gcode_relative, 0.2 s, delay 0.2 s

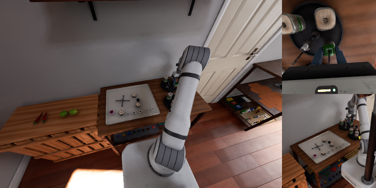R 590 -341 929, 0 0 -100, -7 -100 0, 34. Base. Camera 0 133 1527, 65 -14 -74, -22 -98 0

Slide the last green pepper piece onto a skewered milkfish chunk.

G91 G1 X0.0 Y0.0 Z0.0 A0.0 B0.0 C0.0 S51.4
